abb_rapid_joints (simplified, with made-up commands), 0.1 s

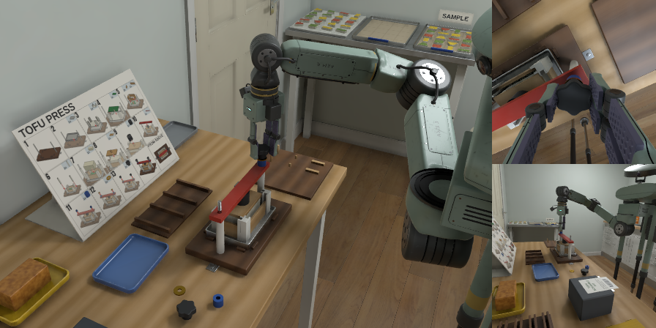R joints 77 114 -75 101 -63 99 58, 657 -161 179, 0 0 -100, -48 -88 0, 35. Torso joints 600. Base. Camera 235 795 802, 37 -76 -54, -89 -45 1
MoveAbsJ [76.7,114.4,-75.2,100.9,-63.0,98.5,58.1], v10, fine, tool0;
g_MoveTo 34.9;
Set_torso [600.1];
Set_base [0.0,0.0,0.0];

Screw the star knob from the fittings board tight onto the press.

MoveAbsJ [76.7,114.6,-75.3,100.8,-62.8,98.5,86.9], v10, fine, tool0;
g_MoveTo 27.0;
Set_torso [599.0];
Set_base [0.2,0.2,0.0];
